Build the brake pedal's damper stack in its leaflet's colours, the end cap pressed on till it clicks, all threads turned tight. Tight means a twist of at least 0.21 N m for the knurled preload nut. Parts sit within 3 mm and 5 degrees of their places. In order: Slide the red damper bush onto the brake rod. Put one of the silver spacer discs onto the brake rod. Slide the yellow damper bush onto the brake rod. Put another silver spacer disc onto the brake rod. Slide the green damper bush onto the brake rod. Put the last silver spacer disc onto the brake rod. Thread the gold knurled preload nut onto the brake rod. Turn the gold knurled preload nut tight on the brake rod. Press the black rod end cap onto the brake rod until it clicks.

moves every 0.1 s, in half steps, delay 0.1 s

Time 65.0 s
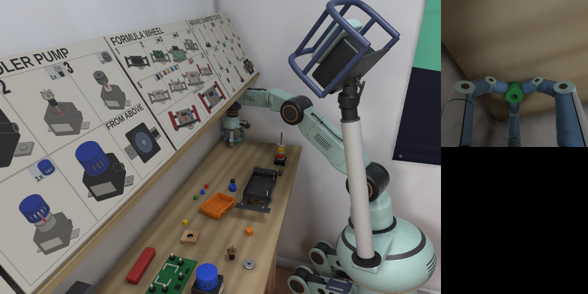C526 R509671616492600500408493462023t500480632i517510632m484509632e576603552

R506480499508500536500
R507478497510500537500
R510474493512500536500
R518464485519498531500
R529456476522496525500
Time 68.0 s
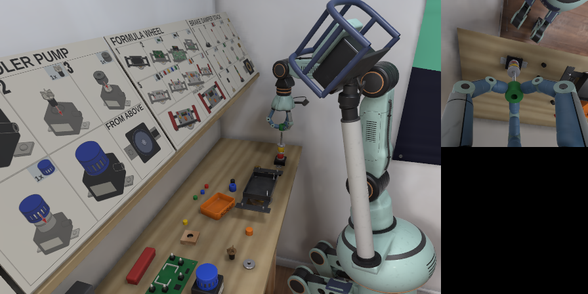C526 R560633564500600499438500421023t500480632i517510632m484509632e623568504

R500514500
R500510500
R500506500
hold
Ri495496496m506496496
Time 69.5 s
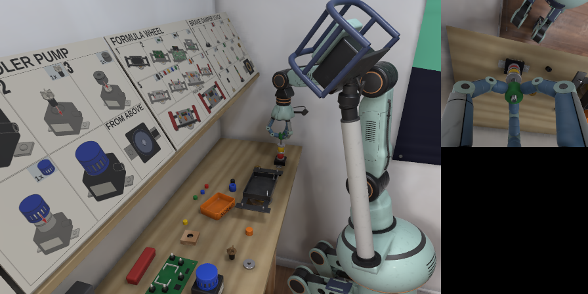C526 R560642564500600500438500421023t500480632i516509631m483509631e622568504

R497504499
R498506496
R501520497
R502532499
R503536501500500500500i496497499m506497498
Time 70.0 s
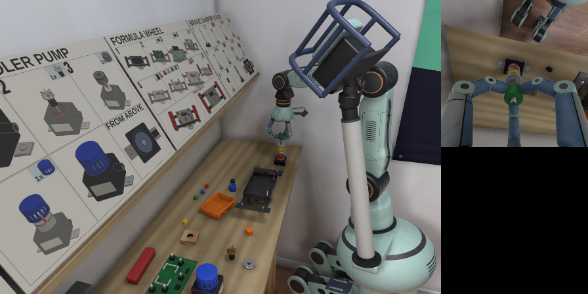C526 R560645564500600500438500421022t500480631i516508629m484508630e622568505

R503530501
R502520499
R500506500t500502499i496499499m504499498
Rt500498501i501502501m498502501
Rt500491502i509506503m490506503
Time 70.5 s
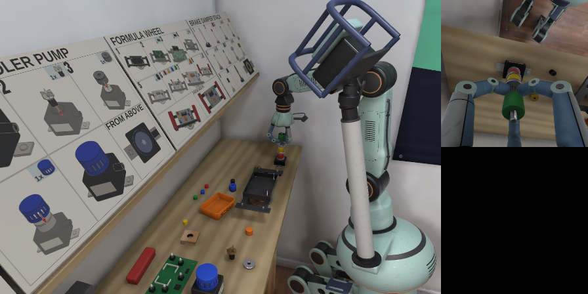C526 R560649564500600500438500421013t500483630i512506629m489506629e622568505

Rt500486504i514509504m485509504
Rt500488503i513508503m487508503
hold
hold
Rt500499499
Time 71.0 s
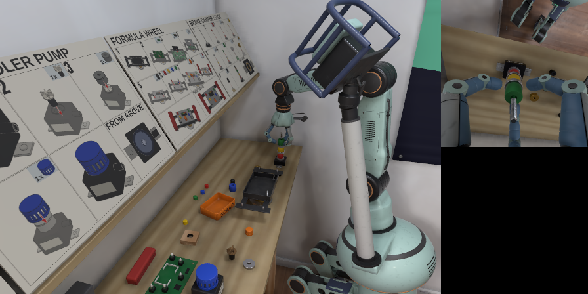C526 R561649564500600500438500421046t500469634i527516633m474515633e622568505

Rt500500499
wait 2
R500474500
R500446500
R500436500
R497438497500498500500
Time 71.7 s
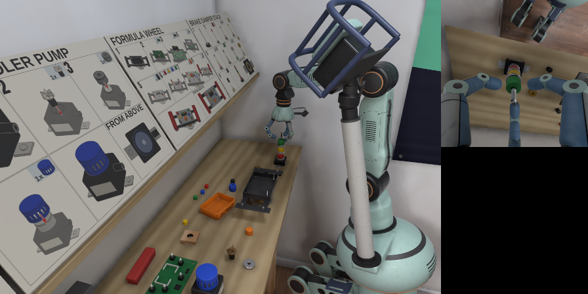C526 R561640564500600500438500421046t500469633i527516633m474516633e623568504

R490446483501490497500
R481456463501482497500
R466468441500476500500
R456480423500470500500
R452488414498466501500
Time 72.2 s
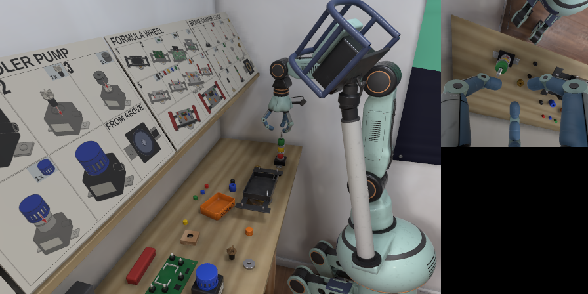C526 R554629552501600502453502412046t500469633i527516633m474516633e627568505

R452490414496466502500
R453490416496468502500
R454492418498470501500
R460494428497474499500
R468496444496478500500
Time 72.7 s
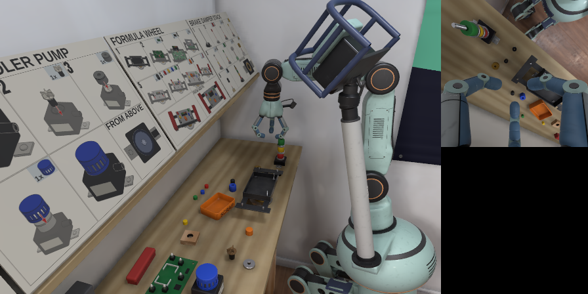C526 R541626530501600501481501402046t500469633i527516633m474516633e626568513

R481498469496488502500
hold
hold
hold
B499500500
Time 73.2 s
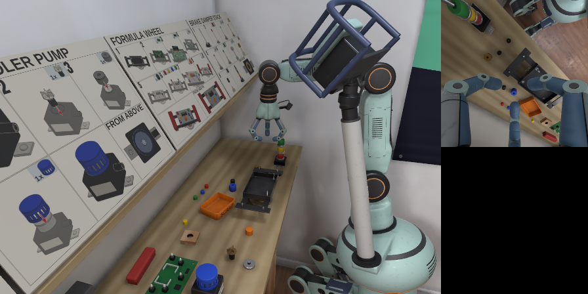C526 R539626526500600500486500401046t500469633i527516633m474516633e625569514

B491499500
B477496500
B462494500
B451492500
B446491501
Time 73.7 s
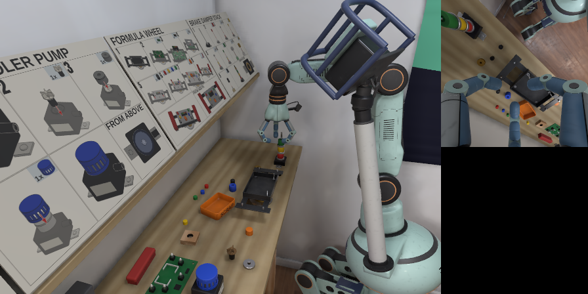C526 R552626518500600500486500401046t500469633i527516633m474516633e638569506

B448491501
B457493500
B469495500
B485498500
hold
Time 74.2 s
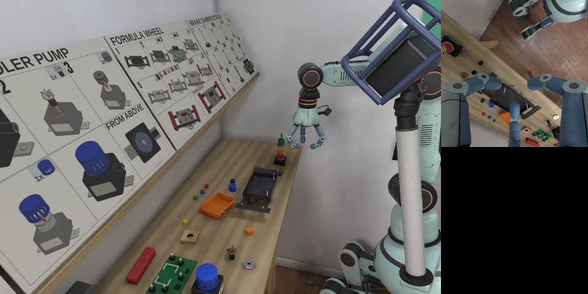C526 R570626506500600500486500401046t500469633i527516633m474516633e656569495

hold
hold
hold
hold
hold
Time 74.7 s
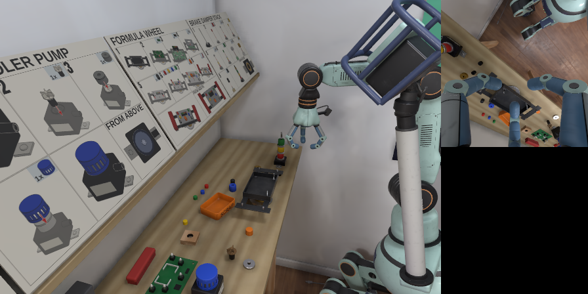C526 R569626507500600500486500401046t500469633i527516633m474516633e655569495

R485510476497500499500
R466520450494500496500
R451528430493500494500
R445532422490500493500
R442534417489500494500
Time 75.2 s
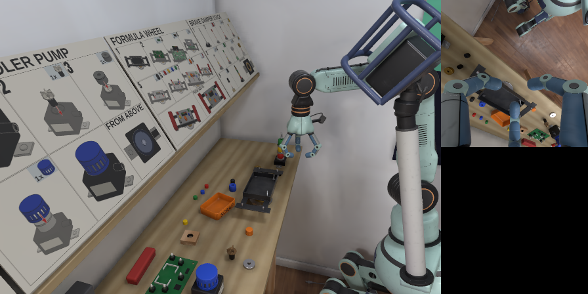C526 R560632493504600495486496401046t500469633i527516633m474516633e644570497

R442534417489500496500
R443536414489500494500
R443534414490500493500
R441534415491500495500
R443534414493500499500
